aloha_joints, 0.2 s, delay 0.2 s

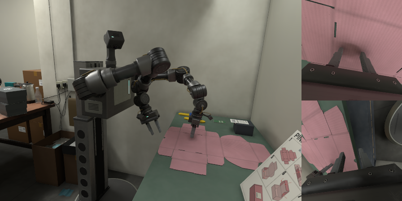R joints 116 -19 -116 138 -72 -21 150, 366 -24 71, 45 3 -89, -89 -6 -45, 40. L joints 99 11 -117 78 -70 21 -20, 561 141 24, -14 -1 -99, 7 -100 0, 50. Torso joints 656. Base. Camera 663 -970 493, -33 92 -23, 94 34 3
[1.728, 0.200, -2.043, 1.358, -1.222, 0.373, -0.350, 0.45, 2.024, -0.328, -2.020, 2.405, -1.260, -0.365, 2.624, 0.37, 0.656, 0.000, 0.000, 0.000]

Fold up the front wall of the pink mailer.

[1.707, 0.190, -2.056, 1.325, -1.209, 0.370, -0.369, 0.45, 2.023, -0.327, -2.021, 2.404, -1.259, -0.366, 2.623, 0.37, 0.656, 0.000, 0.000, 0.000]
